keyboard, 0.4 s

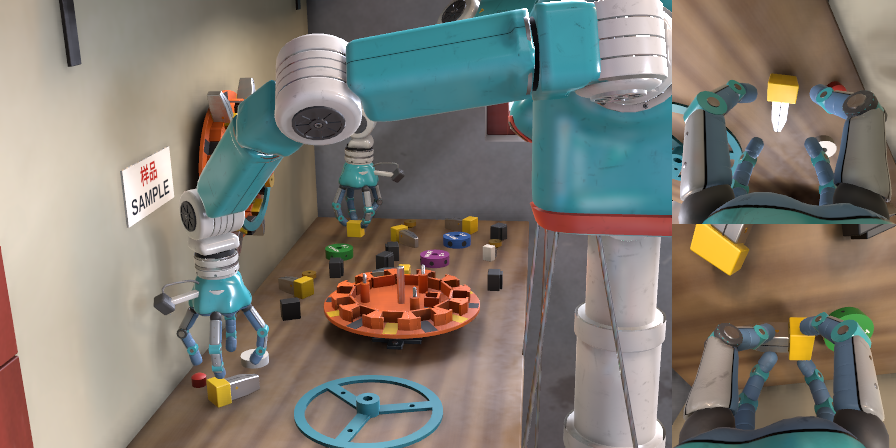R 23 533 1785, -5 100 2, -92 -4 -39, 36, tips 0 -21 123, 29 0 123, 0 29 123, -19 0 122. L -180 528 1122, 0 100 0, -100 0 6, 67, tips 0 40 124, 41 0 123, 0 -40 123, -41 0 123. Base. Camera 592, -1 29 96, 100 5 0

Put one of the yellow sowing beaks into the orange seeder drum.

R> d21 r20 s90 k1 q3 l2 x15 ring -1 0 1
